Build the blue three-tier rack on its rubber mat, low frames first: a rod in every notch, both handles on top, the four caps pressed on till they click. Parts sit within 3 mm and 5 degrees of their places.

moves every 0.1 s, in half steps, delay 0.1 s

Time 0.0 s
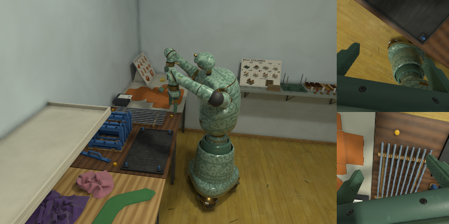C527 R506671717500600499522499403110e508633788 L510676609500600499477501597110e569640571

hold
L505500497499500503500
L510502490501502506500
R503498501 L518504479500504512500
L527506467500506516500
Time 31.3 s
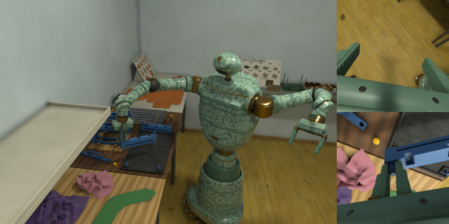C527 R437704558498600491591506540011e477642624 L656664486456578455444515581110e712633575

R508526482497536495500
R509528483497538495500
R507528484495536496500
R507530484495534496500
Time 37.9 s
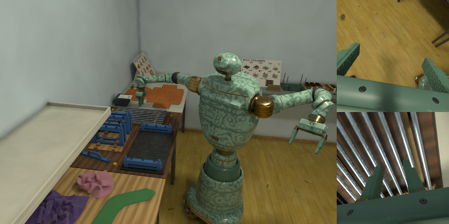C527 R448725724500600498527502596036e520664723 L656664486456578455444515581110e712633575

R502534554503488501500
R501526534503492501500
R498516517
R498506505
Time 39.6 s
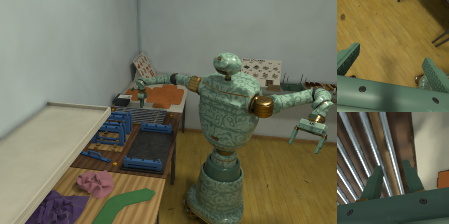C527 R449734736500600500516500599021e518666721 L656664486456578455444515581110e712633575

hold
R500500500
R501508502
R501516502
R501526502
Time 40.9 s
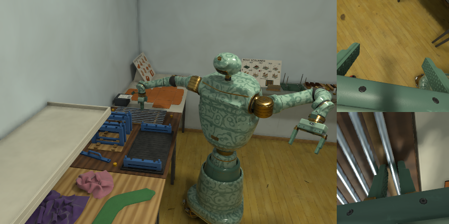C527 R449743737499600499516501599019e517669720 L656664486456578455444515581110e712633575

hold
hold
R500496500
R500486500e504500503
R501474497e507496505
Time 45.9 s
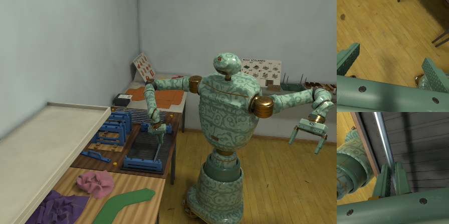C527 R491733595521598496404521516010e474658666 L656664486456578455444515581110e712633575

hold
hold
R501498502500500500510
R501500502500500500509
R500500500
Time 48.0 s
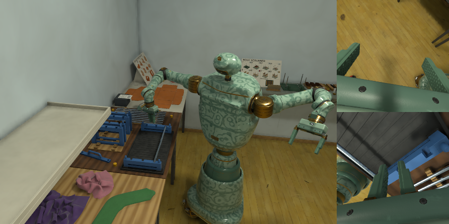C527 R475718643513599497426512566019e497651709 L656664486456578455444515582110e712633575

R467514610506536503500e560500542
R466518608507536505500e553496534
R465520606506536506500e547498527
R466520608505536504500e546500525
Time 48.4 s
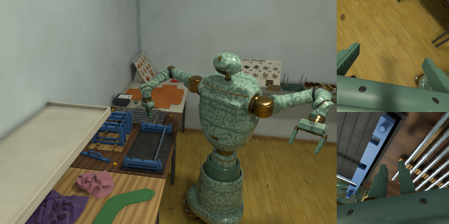C527 R468721666510599498445507583019e510651719 L656664486456578455444515581110e712633575

R466518608505536504500e537506518
R466516608506536506500
R466516608506536506500
R467516605503534505500
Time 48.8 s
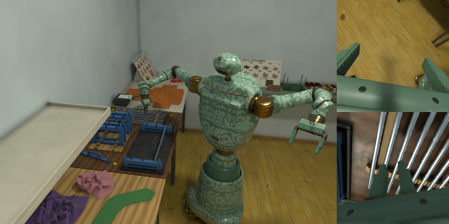C527 R459725692506600499473503596019e519651724 L656664486456578455444515581110e712633575

R466516608503536505500e506510503
R465514606503536505500e497516499
R466518604503534505500e488514495
R470522590503530505500e484516493
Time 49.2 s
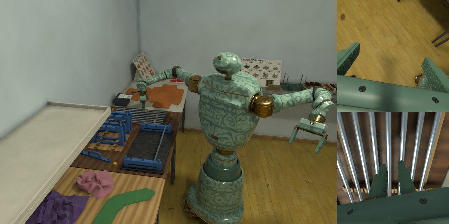C527 R452729715503600498499502600019e519654723 L656664486456578455444515581110e712633575

R475526571503524505500e482518492
R482530551502516503500
R489534529502510503500
R493536513
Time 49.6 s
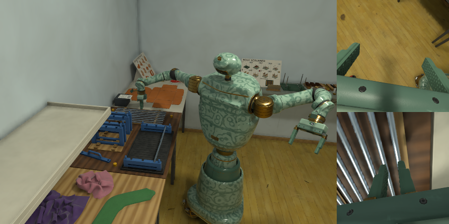C527 R448734728500600499514501599019e516657722 L656664486456578455444515581110e712633575

R497532504
R498524501
R500516500
R500510500
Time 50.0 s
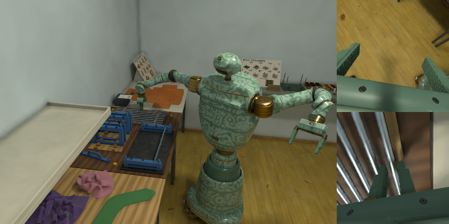C527 R448741730500600499516501599019e514659721 L656664486456578455444515581110e712633574

hold
hold
hold
R500500500500500500481
hold
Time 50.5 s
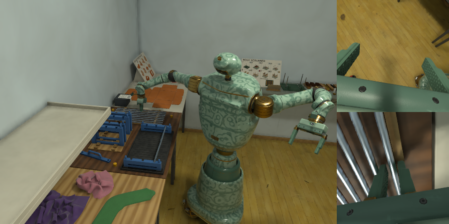C527 R447743730499600500516501599019e514659720 L656664486456578455444515581110e712633575

hold
hold
R500492500
R500480500
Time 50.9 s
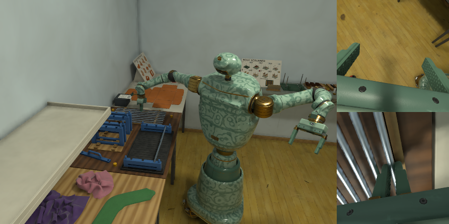C527 R447743730499600500516501599010e514660720 L656664486456578455444515581110e712633575

R502466492502502499500
R505452481501506497500
R508446461500514496500e514484508
R513446440499522494500
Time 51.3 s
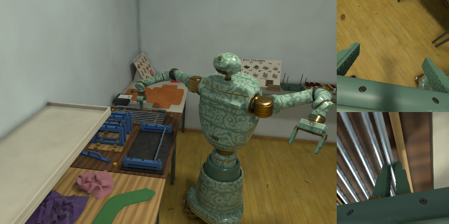C527 R448734727500600500519500598010e516656722 L656664486457578455444516581110e712633575

R515450421498528492500
R520458404499532489500
R522466396499534489500e491494496
R523468393500536488500e484500493
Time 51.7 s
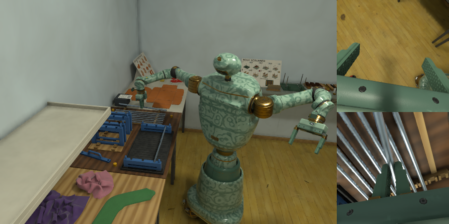C527 R452724709506600499539498592010e518653723 L656664486457578455444516581110e712633575

R521468393500536488500e475502489
R521470390500536488500e469500485
R522472392503536489500e462502480
R523474389503538489500e460504477
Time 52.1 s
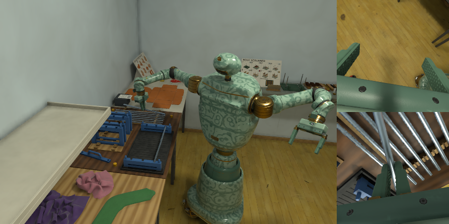C527 R456718687513599498562494578010e514653721 L656664486456578455444516581110e712633575

R521478390503536489500
R522482392503536489500
R522486392505536488500
R522492392505536488500
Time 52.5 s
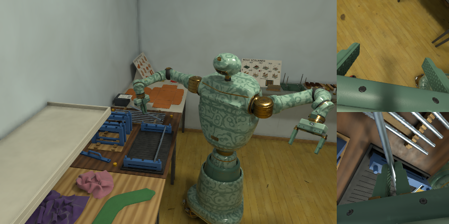C527 R461714663520598497580486558010e504653715 L656664486457578455444516581110e712633575

R522496392505536488500
R522498392507536487500
R521502393507534487500
R521508393508534489500
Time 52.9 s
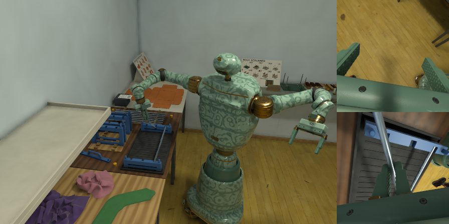C527 R465713640528596496591475534010e492651704 L656664486457578455444516581110e712633575

R522514392508536489500e447488424
R521520394508534489500
R520526395508534489500
R520536400510532490500
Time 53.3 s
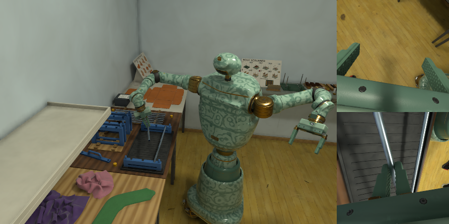C527 R470716618535594495594466509010e480649688 L656664486457578455444516581110e712633575

R519540410509528491500
R515542428505524493500
R510538451504518495500
R505530472
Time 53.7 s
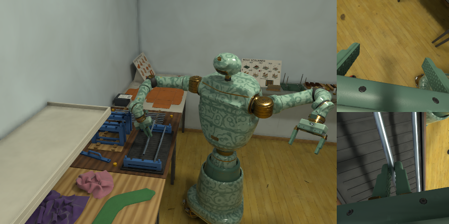C527 R474725600540592494591460488010e474653671 L656664486457578455444515581110e712633575

R502518487500504500500
R500508496
hold
hold
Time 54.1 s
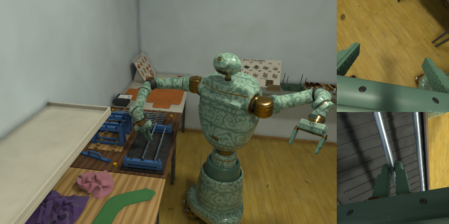C527 R474728598540591493590460485010e473655667 L656664486456578455444515581110e712633575

hold
R500500500
R500502500
R500508500
R500514500
R500516500
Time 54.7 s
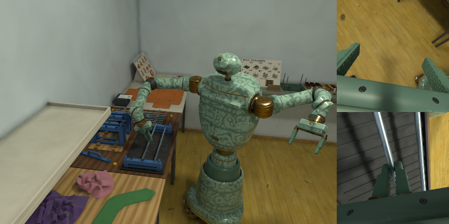C527 R474730597540591493590460485010e473656666 L656664486456578455444515581110e712633575

R500516500
R500514500
R500508500
R500504500
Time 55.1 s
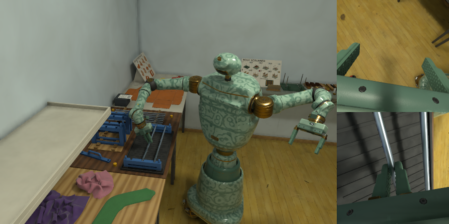C527 R474733597540591493590460485010e473657665 L656664486456578455444515581110e712633575

hold
hold
hold
R501498502500500500510
R500498500500500500509
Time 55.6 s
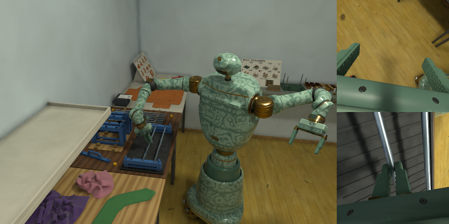C527 R474733597540591493590460485015e473657665 L656664486456578455444515581110e712633575

hold
R500500500
R499494503
R496484505
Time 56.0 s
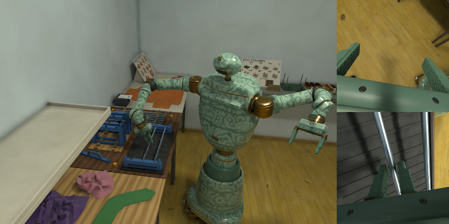C527 R474733597540591493590460485019e473657665 L656664486456578455444515581110e712633575

R489472513498496501500
R485462527497492502500
R484458545494486506500
R480458564492478507500
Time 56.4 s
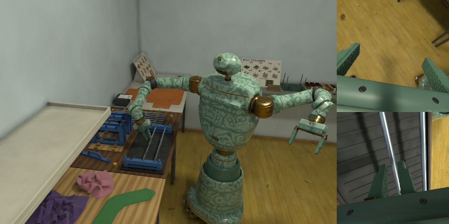C527 R471727601539592493591461490019e474655669 L656664486456578455444515581110e712633575

R480462580491472509500
R481470593490468510500
R482474599490466510500
R480476600491466509500
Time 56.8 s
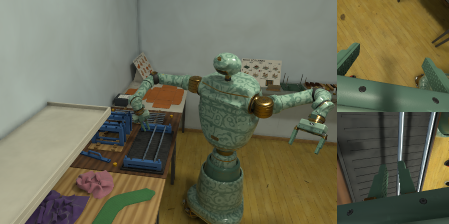C527 R467719619533594493594468512019e479651684 L656664486456578455444515581110e712633575

R480478600492466511500
R480480600492464511500
R480484600492464511500
R480490600494464510500
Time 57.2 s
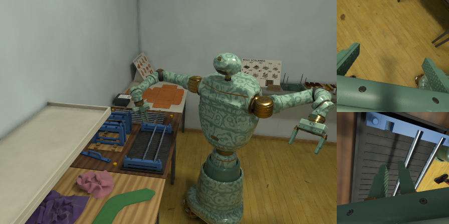C527 R463715640527596494590477538019e488651700 L656664486456578455444515581110e712633575

R480500600495466512500
R478506601495464512500e549510548
R480514600497464511500e547510540
R480520600497464511500e544510535
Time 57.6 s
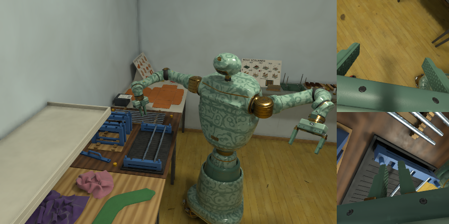C527 R458715662520598496578487561019e500652711 L656664486456578455444515581110e712633575

R480524600497464511500
R480526600497464511500
R480526600499466510500
R480526600499466510500
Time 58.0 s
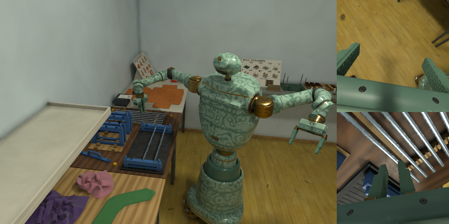C527 R454720683513599497560494579019e509654718 L656664486456578455444515581110e712633575

R480526600499464510500e529504516
R480526600499464510500e522508511
R479528598500464512500e518504508
R479530594501466511500e512504505
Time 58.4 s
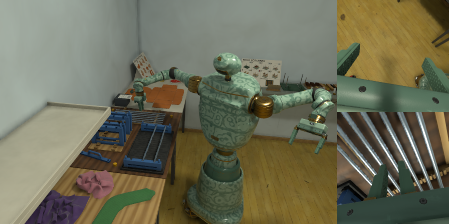C527 R449727707505600499535499594019e515654721 L656664486456578455444515582110e712634575

R482530583500470509500e505508502
R487534564501476506500e499512498
R490536544501484506500
R492536523
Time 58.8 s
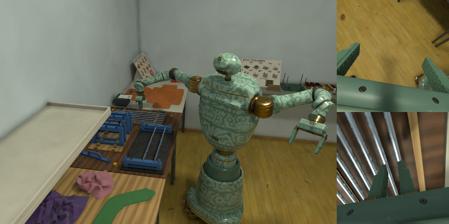C527 R447734722501600499517501598019e515656721 L656664486456578455444515581110e712633575

R496536509501498502500
R498530501
R500522500
R500516500501500502500
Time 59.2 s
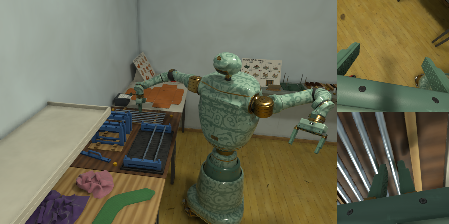C527 R446741723500600500516500599019e513658720 L656664486456578455444515582110e712633575

R500510500
hold
hold
hold
R502500499500500500481
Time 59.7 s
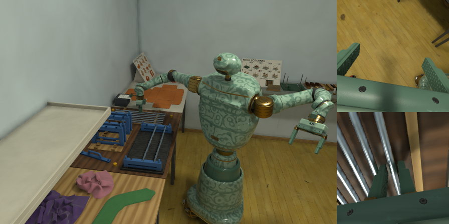C527 R446742723499600500516500599019e513659720 L656664486456578455444515581110e712633575

hold
hold
hold
R500492500
R500480500
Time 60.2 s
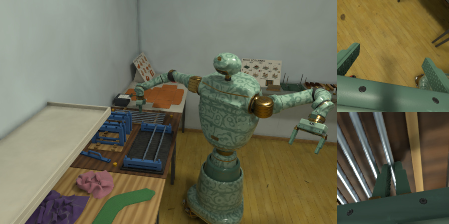C527 R446743723499600500516500599010e513659720 L656664486456578455444515581110e712633575

R502466495500502500500
R502452483499506498500
R503444464501514497500e513488507
R505444443500522496500
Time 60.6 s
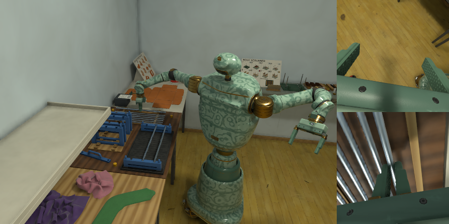C527 R446736721499600500518500598010e515656721 L656664486456578455444516581110e712633575

R507450425500528496500
R509456408499534494500
R509462401499536494500
R507464398499536494500
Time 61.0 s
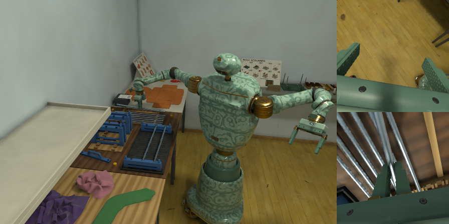C527 R448724703503600500541499591010e514653721 L656664486457578455444516581110e712633575

R509466397501536493500e471504484
R509468397502538495500
R508470399502538495500
R508474399502536495500
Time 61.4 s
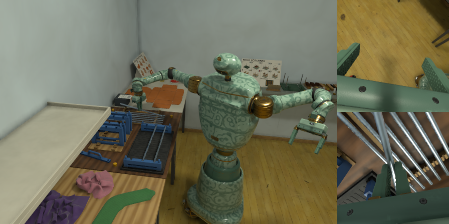C527 R449717684506600499561497579010e509653718 L656664486457578455444516581110e712633575

R507480398502536495500
R509486397502536495500
R510492398501538493500
R510498398502538495500
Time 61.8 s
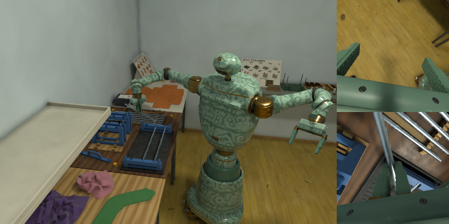C527 R451713662510600499580493559010e499652711 L656664486457578455444516581110e712633575

R508502399503536494500
R508504399503536494500
R507504402502538495500
R508506399503538496500e453490432
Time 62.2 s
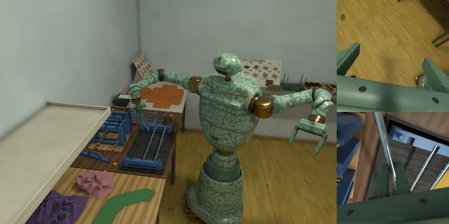C527 R453713641514599498593487535010e488651699 L656664486457578455444516581110e712633575

R508506399504536495500e456490424
R507508400504536495500e459492422
R507518405503536494500
R506528412504532495500
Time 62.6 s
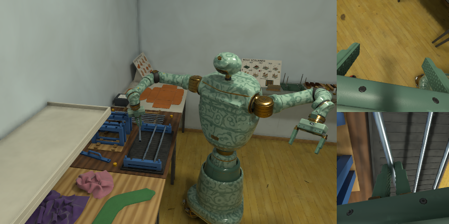C527 R455715619518598497598483508010e479649684 L656664486457578455444516581110e712633575

R506538428504526495500
R505546447501520497500
R502544467500514500500
R500536484
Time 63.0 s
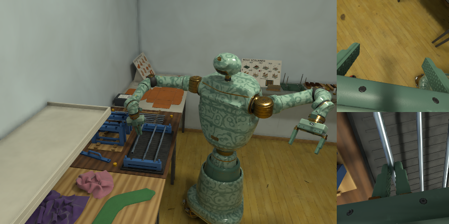C527 R456723603521598497597479488010e474652669 L656664486457578455444515581110e712633575

R500524496500502500500
hold
hold
hold
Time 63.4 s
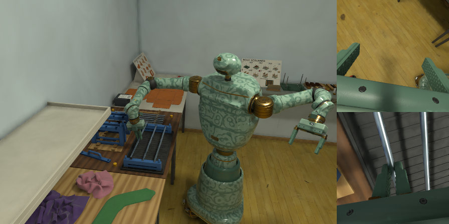C527 R456728601521598496596479484010e473655666 L656664486457578455444515581110e712633575

hold
R500502500
R500504500
R499508498
R499512498
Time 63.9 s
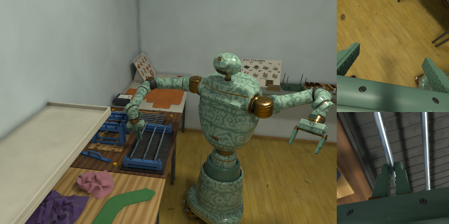C527 R456729601521598496596479484010e473655666 L656664486456578455444515581110e712633575

R500516500
R500516500498500501500
R500514500
R500510500
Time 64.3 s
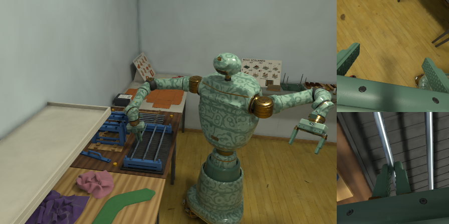C527 R456732600521598496597479484010e473656666 L656664486456578455444515581110e712633575

hold
hold
hold
R500500500500500500526
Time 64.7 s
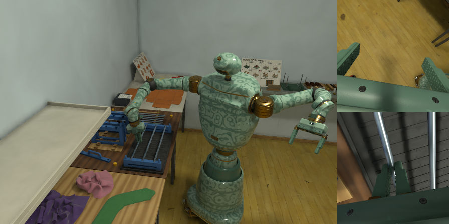C527 R456733600520598496597479484010e473657665 L656664486456578455444515581110e712633575

hold
hold
hold
R499492503
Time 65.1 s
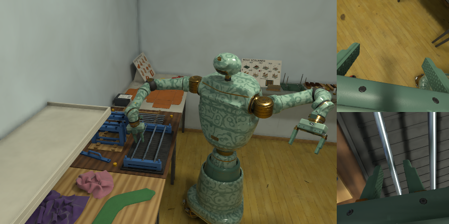C527 R456734600520598496597479484036e473657665 L656664486456578455444515581110e712633575

R497482502
R492466502498496501500
R487450505497490504500
R478438510498484505500
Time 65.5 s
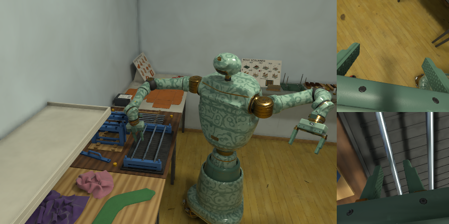C527 R455728601520598496597480487036e473654667 L656664486456578455444515581110e712633575

R472428511498478508500
R467424514497472511500
R465424515498468513500
R463426516500466512500e504462507
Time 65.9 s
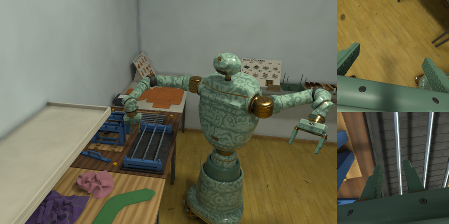C527 R450715603515599496599485501036e474649669 L656664486456578455444515581110e712633575

R461430517500464512500e503460501
R461436517500464512500e503466501
R463450516500466512500e502476499
R463466516502466512500e502484499
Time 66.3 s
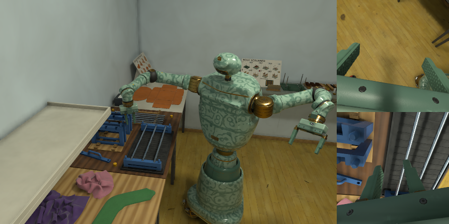C527 R442700606507600498596494527036e474642670 L656664486456578455444516581110e712633575

R463482516502466512500
R461492517502464512500
R461498517502466512500
R461502517504466511500
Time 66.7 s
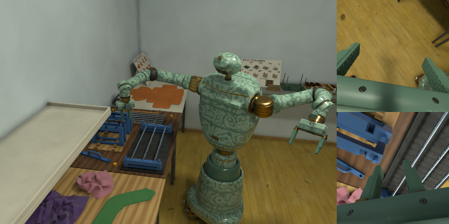C527 R434695610498600499586502551036e475639670 L656664486456578455444515581110e712633575

R463504516504466511500
R463504516504466511500
R463504516507464512500
R463504516507466512500
